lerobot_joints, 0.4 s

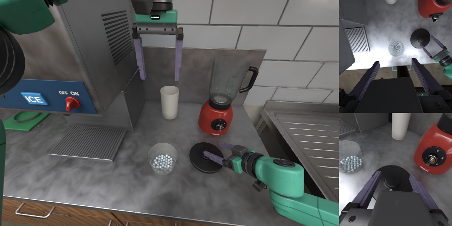R joints -60 97 24 135 -1 -18 75, 465 -137 991, 67 49 -56, 59 -80 0, 71. L joints 146 6 -121 58 147 -105 44, 471 67 1286, 0 0 -100, 0 -100 0, 80. Torso joints 799. Camera 138 7 1440, 76 8 -65, 10 -99 0
{"right_j1.pos": -60.5, "right_j2.pos": 96.9, "right_j3.pos": 23.6, "right_j4.pos": 134.7, "right_j5.pos": -0.8, "right_j6.pos": -17.9, "right_j7.pos": 75.2, "right_grip.pos": 89, "left_j1.pos": 145.8, "left_j2.pos": 6.2, "left_j3.pos": -120.8, "left_j4.pos": 57.9, "left_j5.pos": 146.8, "left_j6.pos": -104.9, "left_j7.pos": 43.6, "left_grip.pos": 100, "t1.pos": 798.7}

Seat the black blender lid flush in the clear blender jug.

{"right_j1.pos": -67.3, "right_j2.pos": 97.9, "right_j3.pos": 27.1, "right_j4.pos": 129.2, "right_j5.pos": -23.4, "right_j6.pos": -13.2, "right_j7.pos": 95.6, "right_grip.pos": 89, "left_j1.pos": 145.8, "left_j2.pos": 6.2, "left_j3.pos": -120.8, "left_j4.pos": 57.9, "left_j5.pos": 146.8, "left_j6.pos": -104.9, "left_j7.pos": 43.6, "left_grip.pos": 100, "t1.pos": 798.7}
